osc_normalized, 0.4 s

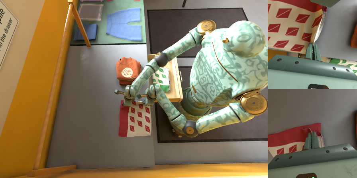R 646 -55 843, 24 -6 -97, -31 -95 -2, 3. L 507 -23 843, 26 -6 -96, -30 -96 -2, 4. Base. Camera 674 317 1896, -10 -40 -91, -96 27 -1

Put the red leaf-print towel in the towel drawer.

[0.002, 0.003, 0.023, 0.000, 0.000, 0.000, 1.00, 0.002, 0.006, 0.028, 0.000, 0.000, 0.000, 1.00, 0.000, 0.000, 0.000]
